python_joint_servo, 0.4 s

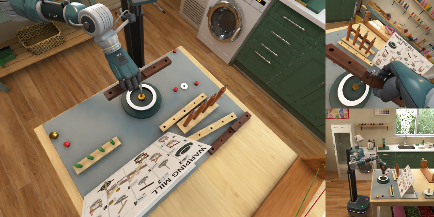R joints 99 67 -87 113 80 -65 33, 537 -203 217, -1 4 -100, 95 30 0, 27, tips 15 25 124, 21 67 126, 4 67 125, -13 66 122, -28 63 109. Torso joints 720. Base. Camera 882 -275 726, -35 24 -91, 40 91 9
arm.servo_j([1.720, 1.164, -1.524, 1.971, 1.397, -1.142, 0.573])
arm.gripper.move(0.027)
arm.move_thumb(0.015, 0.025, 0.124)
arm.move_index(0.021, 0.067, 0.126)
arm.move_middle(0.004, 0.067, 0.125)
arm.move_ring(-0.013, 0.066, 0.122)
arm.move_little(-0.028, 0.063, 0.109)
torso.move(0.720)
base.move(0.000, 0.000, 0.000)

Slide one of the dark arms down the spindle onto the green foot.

arm.servo_j([1.606, 1.180, -1.629, 1.995, 1.249, -0.972, 0.621])
arm.gripper.move(0.012)
arm.move_thumb(0.015, 0.048, 0.117)
arm.move_index(0.020, 0.053, 0.121)
arm.move_middle(0.004, 0.060, 0.123)
arm.move_ring(-0.012, 0.063, 0.121)
arm.move_little(-0.028, 0.064, 0.109)
torso.move(0.719)
